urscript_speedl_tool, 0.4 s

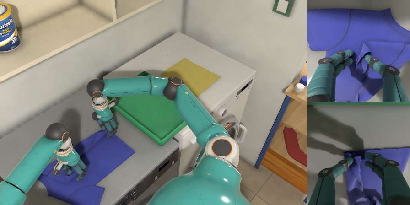R -208 975 772, 5 100 -5, 73 -7 -68, 28, tips 0 -23 146, 12 22 147, -12 22 147. L -309 978 568, 4 100 -4, -94 5 35, 28, tips 0 23 146, 12 -22 147, -12 -22 147. Base. Camera 1003, -1 72 69, 100 1 0

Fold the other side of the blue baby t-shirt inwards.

speedl(in_tool([0.002, 0.035, 0.005, 0.00, 0.00, 0.00]), a=5) # right
rq_move(199) # right
set_thumb([0.000, 0.000, 0.000]) # right
set_index([0.000, 0.000, 0.000]) # right
set_middle([0.000, 0.000, 0.000]) # right
speedl(in_tool([0.003, -0.037, 0.002, 0.00, 0.00, 0.00]), a=5) # left
rq_move(198) # left
set_thumb([0.000, 0.000, 0.000]) # left
set_index([0.000, 0.000, 0.000]) # left
set_middle([0.000, 0.000, 0.000]) # left
set_base([0.000, 0.000, 0.000])
